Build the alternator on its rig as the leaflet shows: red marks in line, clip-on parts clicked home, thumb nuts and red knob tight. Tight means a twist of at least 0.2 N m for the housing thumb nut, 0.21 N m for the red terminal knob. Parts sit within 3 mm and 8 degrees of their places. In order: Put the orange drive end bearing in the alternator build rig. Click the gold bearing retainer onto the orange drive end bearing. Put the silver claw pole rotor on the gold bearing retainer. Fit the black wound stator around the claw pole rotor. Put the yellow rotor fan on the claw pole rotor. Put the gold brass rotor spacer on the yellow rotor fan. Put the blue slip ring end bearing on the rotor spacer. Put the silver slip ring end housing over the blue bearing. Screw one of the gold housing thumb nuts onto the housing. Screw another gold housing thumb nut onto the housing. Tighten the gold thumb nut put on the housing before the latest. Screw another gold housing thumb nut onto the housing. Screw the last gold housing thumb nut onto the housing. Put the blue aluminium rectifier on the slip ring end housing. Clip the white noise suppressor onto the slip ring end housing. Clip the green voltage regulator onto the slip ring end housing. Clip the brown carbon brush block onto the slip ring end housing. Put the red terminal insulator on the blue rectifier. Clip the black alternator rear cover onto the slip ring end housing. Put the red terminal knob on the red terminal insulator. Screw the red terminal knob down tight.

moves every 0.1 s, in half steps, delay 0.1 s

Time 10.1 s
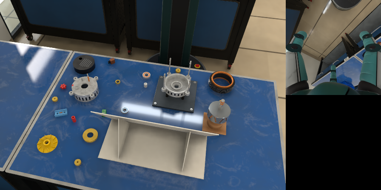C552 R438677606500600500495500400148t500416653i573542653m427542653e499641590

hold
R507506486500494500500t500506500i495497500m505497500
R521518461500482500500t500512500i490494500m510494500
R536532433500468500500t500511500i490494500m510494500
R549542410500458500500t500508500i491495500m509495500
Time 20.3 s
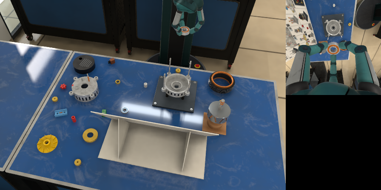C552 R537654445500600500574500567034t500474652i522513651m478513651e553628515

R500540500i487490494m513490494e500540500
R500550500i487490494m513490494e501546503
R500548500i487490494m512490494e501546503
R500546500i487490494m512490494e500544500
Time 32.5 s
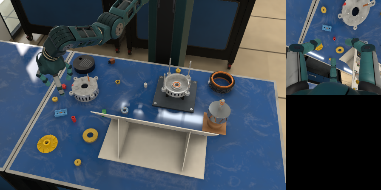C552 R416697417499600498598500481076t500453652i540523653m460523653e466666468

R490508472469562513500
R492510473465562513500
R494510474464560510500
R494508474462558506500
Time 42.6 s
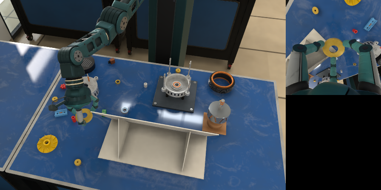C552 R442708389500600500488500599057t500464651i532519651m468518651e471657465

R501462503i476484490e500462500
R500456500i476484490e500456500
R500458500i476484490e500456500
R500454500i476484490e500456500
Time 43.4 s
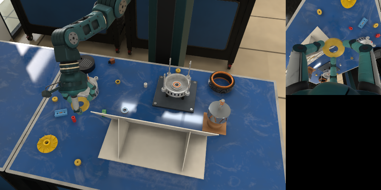C552 R442690389500600500488500599057t500464651i532519652m468518651e471639465

R500460500i476484490e500462500
R500462500i476484490e500466500
R502468501i476484490e500468500
R502472501i476484490e502464501
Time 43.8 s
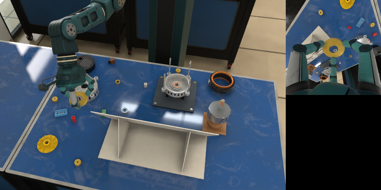C552 R442682389500600500488500599057t500464651i532519652m468518651e471631464

R500476500i476484490e500468500
R499486502i476484490e500482500
Ri476484490
R500496500i476483490
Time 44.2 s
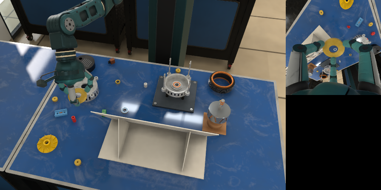C552 R442678389500600500488500599057t500464651i532519652m468518651e471625465

Ri476483490
Ri476483490
Ri476483490m523486490
R505498503500498500500i476483490m523486490
R523502513500492500500i477483490m523486490
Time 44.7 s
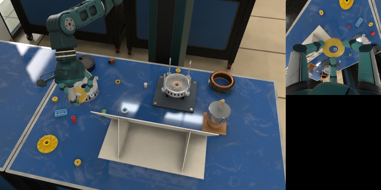C552 R442678389500600500488500599057t500464651i532519652m468518651e471625465

R543504526500486500500i477483490m523486490
R565508539500478500500i477483490m523486490
R582510550500472500500i477483490m523486490
R595512559503468499500i477483490m523486490
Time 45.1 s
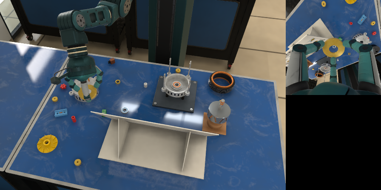C552 R452679395500600499475501597057t500464651i532519652m468518651e475641468

R603512565503464499500i477483490m523486490
R605512566503464499500i477483490m523486490
R608514566501462498500i477483490m523486490
R611514565501462498500i477483490m523486490
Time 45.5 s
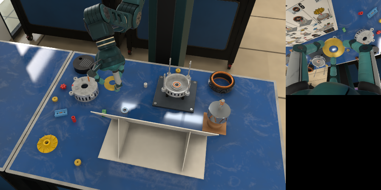C552 R474682408499600499452500588057t500464651i532519652m468518651e484659474

R609514567503462499500i477483490m523486490
R608514566498462499500i477483490m523486490
R608514566490462500500i477483490m523486490
R608514568483462500500i477483490m523486490
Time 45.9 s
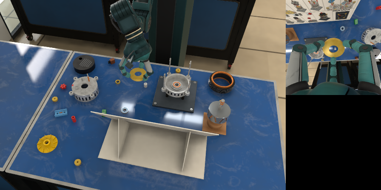C552 R494684420499600498432501573057t500464651i532519652m468518651e495671482

R608514568480462501500i477483490m523486490
R608514568481462499500i477483490m523486490
R608514566487462498500i477483490m523486490
R598524559498466499500i477482490m523486490
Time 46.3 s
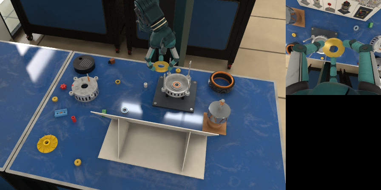C552 R519688435501598482413509548057t500464651i532519652m468518651e506682495

R581542548513472502500i477482490m523486490
R561560531524480504500i477482490m523486490
R538574519528488505500i477482490m523486490
R519572508522494503500i477482490m523486490
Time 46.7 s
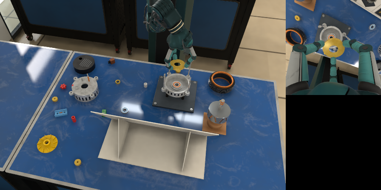C552 R535698444501600492405503532057t500464651i532519652m468518651e513686502

R506554502i477482490m523486490
R502530501503498499500i477482490m523486490
R499512502500500500500i477482490m523486490
Ri477482490m523486490
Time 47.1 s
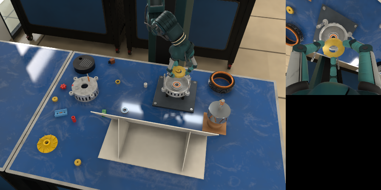C552 R537708445500600500405500530057t500464651i532519652m468518651e514687505

Ri477482490m523486490
Ri477482490m523486490
R500500500i477482490m523486490
R502504501i477482490m523485490
R503520499i477482490m523485490
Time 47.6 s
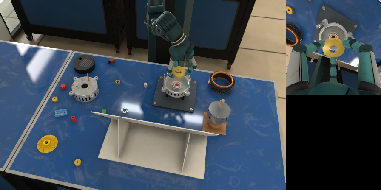C552 R537708445500600500405500531057t500464651i532519652m468518651e514688505

R501544498i477482490m523485490
R500562500i477482490m523485490
R499568502i477482490m523485490
R499558502i477482490m523485490
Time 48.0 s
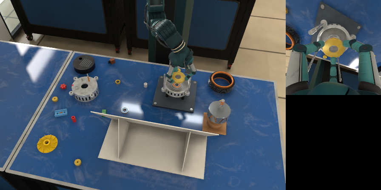C552 R537719445500600500405500531057t500464651i532519652m468518651e514689509

R500538500i477482490m523485490
R500518500i477482490m523486490
Ri477482490m523486491
Ri477482490m523486491
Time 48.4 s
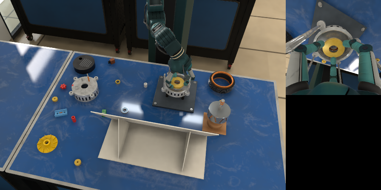C552 R537726445500600500405500531057t500464651i532519652m468518651e513690512

Ri477482490m523486491
Ri477482490m523486491
R500500500i477482490m523486491
R500502500i477481490m523486491
R500506500i478481490m523486491
R500506500i478481490m523486491
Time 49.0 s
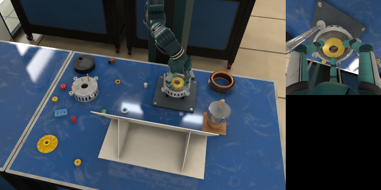C552 R537726445500600500405500531057t500464651i532519652m468518651e513691512

R500506500i478481490m523486491
R500506500i478481490m523486491
Ri478481490m523486491
Ri478481490m523486491
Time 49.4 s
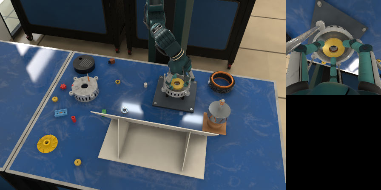C552 R537728445500600500405500531057t500464651i532519652m468518651e513691513

Ri478481490m523486491
Ri478481490m523486491
Ri478481490m523486491
R500500500t500510497i488490496m512492496
Rt500499500i499500500m501500500
Ri501500500m499500500
Rt500499500i501501500m499501500
Rt500498500i501501500m499501500
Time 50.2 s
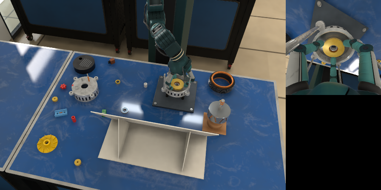C552 R537728445500600500405500531061t500462652i534520652m466519652e513691513

Rt500497500i502501500m498501500
Rt500498500
Ri502501500
hold
Ri502501500
hold
Ri502501500m498501500
hold
R499496502i502501500
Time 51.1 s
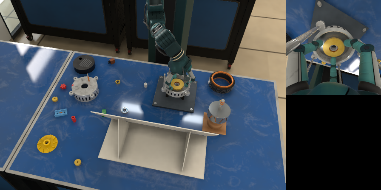C552 R537728445500600500405500531064t500460652i535520652m465520652e513691513

R499486502i503501500
R500482500t500504501i496498501m504498501
Rt500510501i491495501m509495501
Rt500511501i490494501m510494501
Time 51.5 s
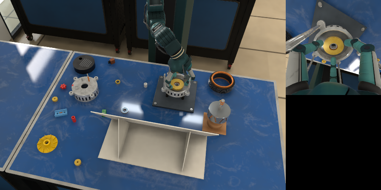C552 R537725445500600500405500531062t500462652i535520652m466520652e513691512

Rt500505500i490495500m506497500
Rt500504500i495497500m505497500
Rt500504499i497498499m504498499
Rt500511496i490494495m512493495
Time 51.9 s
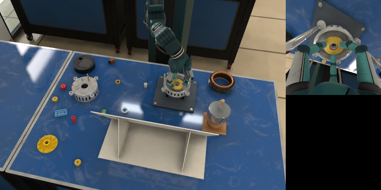C552 R537725445500600500405500531043t500470653i525515653m474515653e513690512

Rt500501500i499499500m501499500
R500502500
R500506500
R499510502
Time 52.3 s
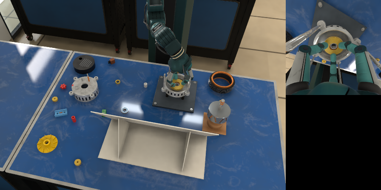C552 R537726445500600500405500531035t500474652i522513652m478513652e513690512

R499510502
R499514502
R500518500t500499500
R500522500m499501501
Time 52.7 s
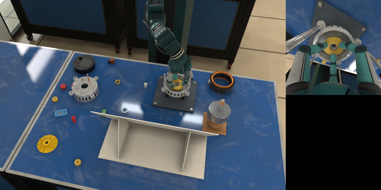C552 R537726445500600499405500531036t500473652i523513652m477513652e513690513

R500526500i501501501
R500526500t500499501
hold
R500520500t500502500i497498500m503498500
R500510500t500507498i491495497m509495497
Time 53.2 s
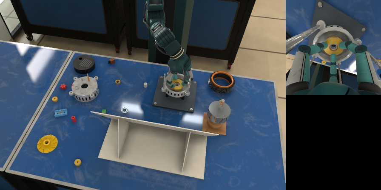C552 R537727445500600499405501531037t500473652i523513652m477513651e513690513

R500502500t500511496i486492494m513492495
R499494502t500509497i489494496m510494496
R497488501t500494502i508505503m492505503
Ri512507505
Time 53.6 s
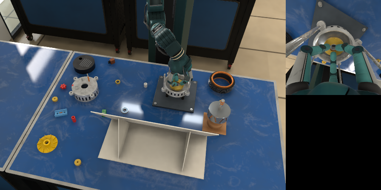C552 R537727445500600500405500531016t500481649i513508648m487508648e513691513

hold
hold
hold
R500472500
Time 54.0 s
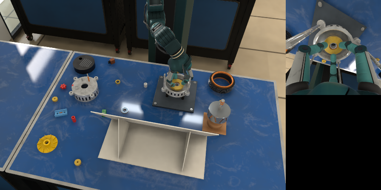C552 R537725445500600500405500531036t500473652i523513652m477513652e513690512

R500442500t500497500i503502500m497502500
R501412498t500491500i508504500m492504500
R504396493t500486500i512507500m488507500
R519404479t500484500i514508500m485508500
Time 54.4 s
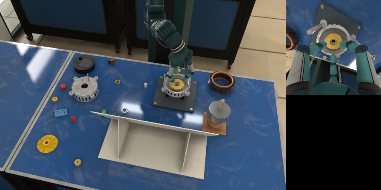C552 R537715445500600500405500531045t500469652i526515652m474515652e514689508

R539426461502502501500t500483500i515509500m485509500
R560456437502504501500t500483500i516509500m484509500
R577480419500504500500t500486500i513507500m487507500
R587498411500506500500t500492500
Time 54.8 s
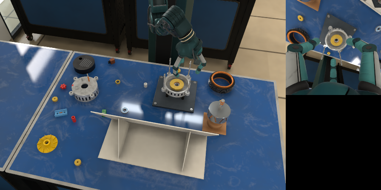C552 R544698437500600500405500532087t500448653i544526653m456526652e519681494

R589508408
R586512408498504499500
R584514412497506498500
R573524424
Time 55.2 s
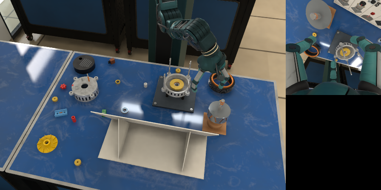C552 R562699418499600502406499535103t500440653i552530653m448530652e528669480

R557536437497504498500
R538558458
R520572477
R507564490
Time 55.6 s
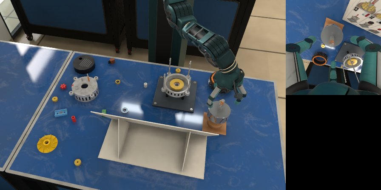C552 R575706405500600501408499538104t500440653i552530653m448530652e535657472

R502544494
R499524497
R500510500
hold
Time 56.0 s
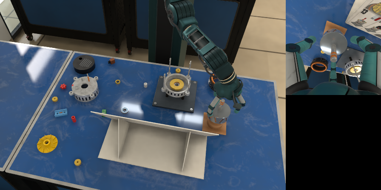C552 R576716403500600501408500538104t500440653i552530653m448530652e536655471

hold
R500504500
R498510499
R498516499
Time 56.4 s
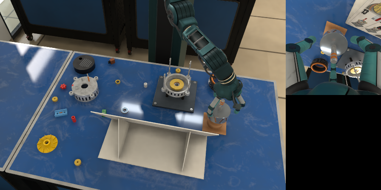C552 R576717403500600500408500538104t500440653i552530653m448530652e536656471

R500522500
R500526500
R500528500
R500522500
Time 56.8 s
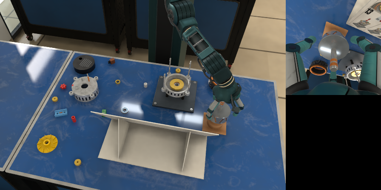C552 R576722403500600500408500538104t500440653i552530653m448530652e536654471

R500512500
R500504500
hold
hold
Rt500507500i495497500m505497500
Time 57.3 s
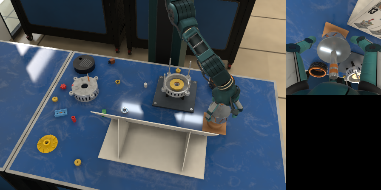C552 R576725403500600500408500538104t500440653i552530653m448530652e536653470

Rt500513500i490494500m510494500
Rt500512500i490494500m511494500
Ri490494500m511494500
Rt500506499i491495499m508495499
